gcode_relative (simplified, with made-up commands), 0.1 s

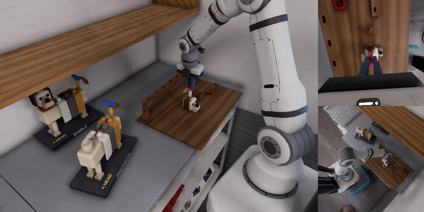R 530 -176 136, 3 -18 -98, -99 -16 -1, 11. Base. Camera -21 564 699, 58 -56 -60, -71 -71 -2

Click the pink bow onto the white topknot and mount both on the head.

G91 G1 X0.2 Y-0.1 Z-2.0 A0.0 B0.0 C0.0 S0.0
